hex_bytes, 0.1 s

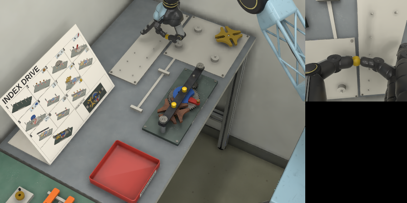R 63 1311 1411, -4 100 3, -82 -5 58, 12, tips 0 -18 157, 30 101 174, 0 17 160, -30 101 174. Base. Camera 1371, 0 78 63, 100 0 0

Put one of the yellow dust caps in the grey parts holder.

75C8E185E7FC800796FFF800800800800800800800800800800800800800800800
